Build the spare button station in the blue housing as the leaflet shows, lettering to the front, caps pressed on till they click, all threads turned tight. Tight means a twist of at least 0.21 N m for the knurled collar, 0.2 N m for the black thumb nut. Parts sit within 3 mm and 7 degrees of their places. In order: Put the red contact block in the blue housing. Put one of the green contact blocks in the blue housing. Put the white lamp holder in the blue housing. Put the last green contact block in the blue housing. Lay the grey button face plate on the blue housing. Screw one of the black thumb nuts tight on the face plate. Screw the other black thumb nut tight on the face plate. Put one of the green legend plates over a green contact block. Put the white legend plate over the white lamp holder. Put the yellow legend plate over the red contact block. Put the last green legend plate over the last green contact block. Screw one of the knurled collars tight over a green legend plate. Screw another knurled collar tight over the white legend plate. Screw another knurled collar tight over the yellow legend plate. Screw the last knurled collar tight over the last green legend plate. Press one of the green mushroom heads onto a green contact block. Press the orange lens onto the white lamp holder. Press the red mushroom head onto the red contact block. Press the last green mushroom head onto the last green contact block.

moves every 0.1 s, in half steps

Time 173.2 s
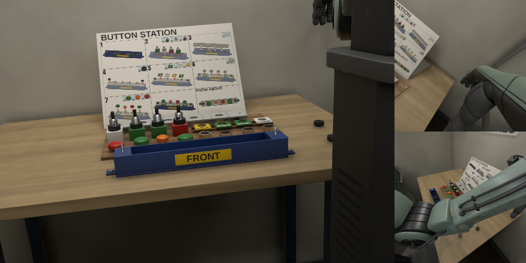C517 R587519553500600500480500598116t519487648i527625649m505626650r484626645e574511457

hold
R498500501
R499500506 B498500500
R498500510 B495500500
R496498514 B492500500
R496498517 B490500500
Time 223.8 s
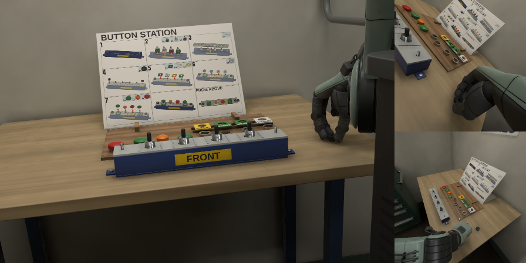C517 R571579489500600500452500588019t520538649i530574650m508576650r487548576e559534383

R453466477500480500500r500500497
R431460469500472500500m499493498r500500497
R422458465500470500500t501512497r500501497
R420458465501468502500t501514496i499495498m499492497r500501497
R418458463500468503500t501515496i499494499m500492497r500501497
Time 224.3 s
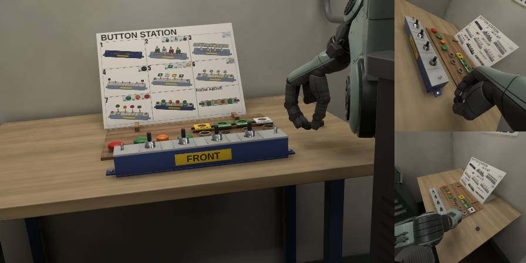C517 R553568481501600501432500573018t520538649i531573649m508575650r487549571e557534379

R421460464498468501500r500501497
R431468469498472501500
R443476474498478501500r500501498
R465486482500484503500
R482496491500492503500
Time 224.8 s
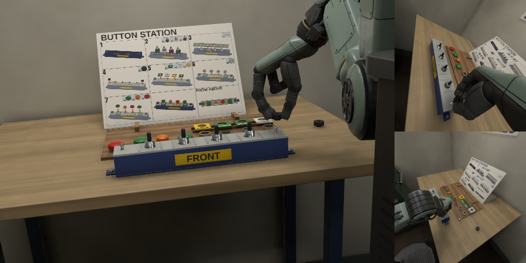C517 R537560474501600501417500556018t520538649i531573650m508575650r487551568e557534379

hold
hold
hold
R500504497
R500508497
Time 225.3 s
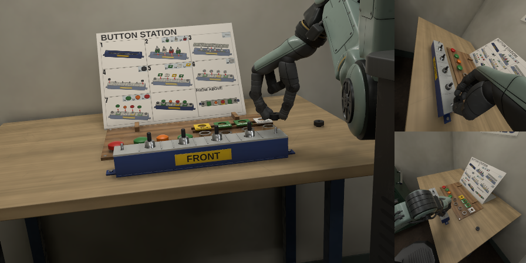C517 R536560474500600500416500555018t520538649i531573650m508575650r487551567e557534379

R500512497
R500512497
R500510497
R502508499
hold
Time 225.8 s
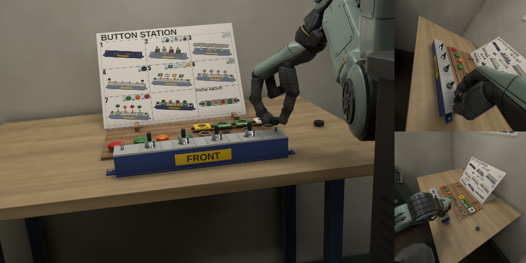C517 R536563474500600500416500555018t520538649i531573650m508575650r487551567e557534378

hold
hold
R502502496500498500500t502515496i498494498r500501500
R502506496
R503508497
R503508497
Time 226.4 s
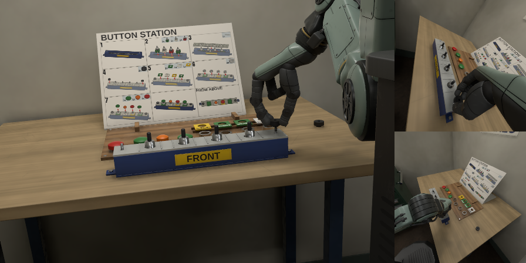C517 R536564473500600500416500554018t520538649i530573650m508575650r487552567e557534378

R500510497
R500510497
R500510497
R500510497
R500512497
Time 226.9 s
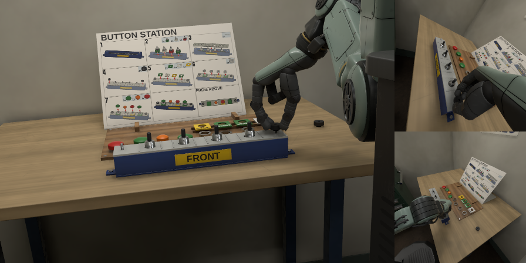C517 R536566473500600500416500554018t520538649i530573650m508575650r487552567e557534377

R500510497
R500508497
hold
hold
R502506496500530500500
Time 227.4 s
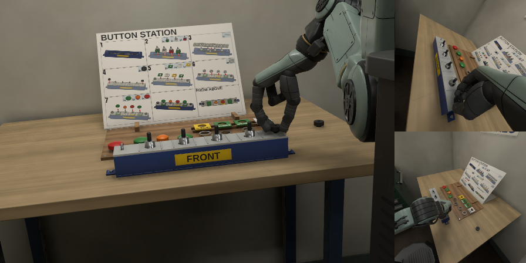C517 R536567474500600500416500554018t520538649i530573650m508575650r487552567e557534377

R502506496500560500500
R502506496500566500500t501511497i500495498m500494498
R502506496500540500500t500504499i500498499m500498499
R500506497500514500500t500499500i499500500m500499500
Ri499500500m499500500
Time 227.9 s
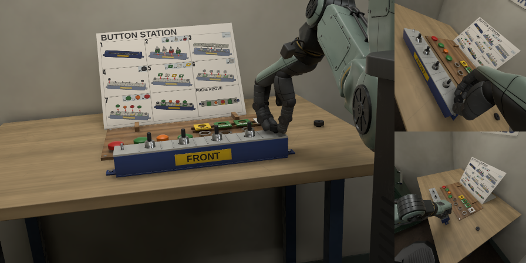C517 R536567474499600500444500583019t520537649i530574650m509576650r487552567e556534366

Rt501499500i500501500m500501500
Rt500499500i500501500
R502502496t500497500i500503500m500503500
Rt500494500i500508500m500507500r500499503
Ri500508500m500507500r500499506
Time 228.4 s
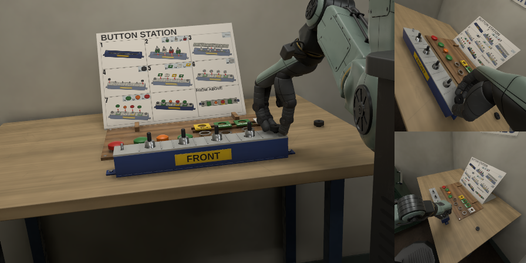C517 R536567473500600500444500583028t520533649i530579650m508580650r487551568e556533366

Rt500497500i500504500m500503500r500499506
R500500503m500499500r500499507
R497500518r500499506
R493500529r500498505
R490500516
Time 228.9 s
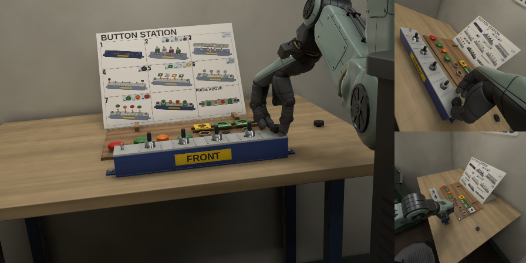C517 R535567477500600500444500583039t520526649i530583650m508583650r487549579e557534370

R486500499t499505499
R478502492t500509499
R473500496t502510499
R475500505t503512498
R479500515t503514498
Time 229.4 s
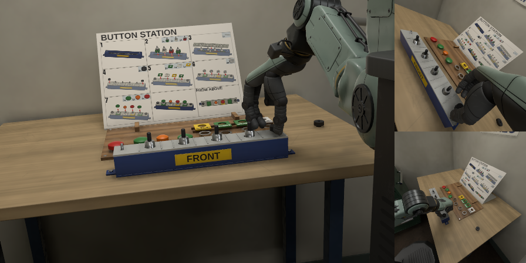C517 R531567476500600499444500583042t520522650i530583650m508582650r487548580e557534369

R486500524t501516497
R494500528t498515497
R507502525t495510498
R519500520t494505499
R524500507t498495501
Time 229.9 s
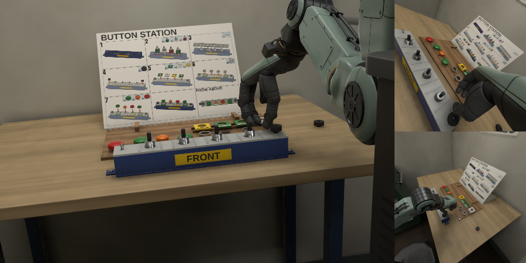C517 R530567483500600500444500583024t520540647i530583650m508582650r487548580e557534376

R525500495t499492502
R523502487t500491502
R519504479t500489502
R511504473t501486503
R502504467t503483503
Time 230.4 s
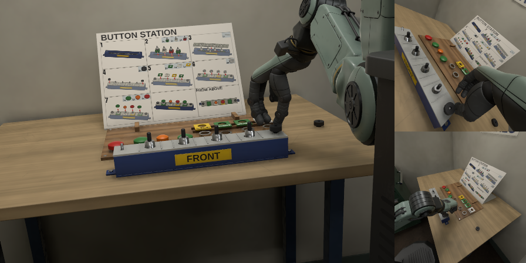C517 R535567481499600500444499583024t516540646i530583650m508582650r487548580e557534374

R492506468t505482503
R483506470t509484503
R475504479t512492502
R474502493t509500501
R478502505t502506500
